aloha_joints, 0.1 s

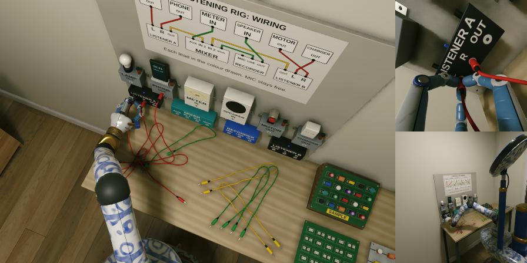R joints -36 54 11 92 46 -66 150, 676 353 109, 100 2 -7, -7 1 -100, 7, tips 0 -11 132, 11 6 132, -9 6 131. Torso joints 461. Base. Camera 199 -103 1282, 35 13 -93, 38 -92 1
[-0.628, 0.944, 0.185, 1.604, 0.808, -1.158, 2.622, 0.05, 0.000, -0.011, 0.132, 0.011, 0.006, 0.132, -0.009, 0.006, 0.131, 0.461, 0.000, 0.000, 0.000]

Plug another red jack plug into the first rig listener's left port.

[-0.620, 0.960, 0.181, 1.570, 0.802, -1.136, 2.612, 0.00, 0.000, 0.004, 0.121, -0.009, -0.005, 0.115, 0.009, -0.005, 0.115, 0.461, 0.000, 0.000, 0.000]
